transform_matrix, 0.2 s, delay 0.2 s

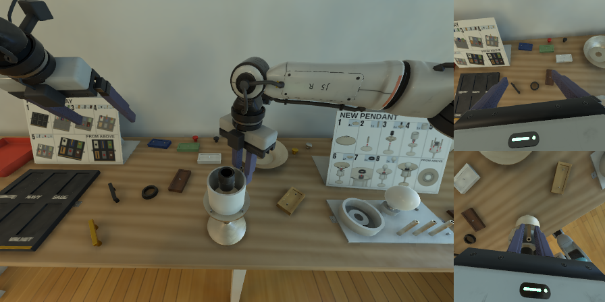R 467 -43 196, 0 0 -100, -70 -71 0, 27. L 533 312 342, 57 6 -82, 10 -99 0, 120. Base. Head 0 39. Camera 156 0 538, 78 0 -63, 0 -100 0
right matrix: 0.710 -0.704 0.002 0.467 -0.704 -0.710 0.000 -0.043 0.002 -0.001 -1.000 0.196; gripper: 0.027
left matrix: 0.814 0.102 0.572 0.533 0.082 -0.995 0.061 0.312 0.576 -0.002 -0.818 0.342; gripper: 0.120
base: 0.000 0.000 0.000
head: 0.000 0.681

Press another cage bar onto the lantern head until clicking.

right matrix: 0.711 -0.703 0.001 0.469 -0.703 -0.711 0.002 -0.045 -0.001 -0.002 -1.000 0.225; gripper: 0.030
left matrix: 0.814 0.102 0.572 0.533 0.082 -0.995 0.060 0.312 0.575 -0.002 -0.818 0.342
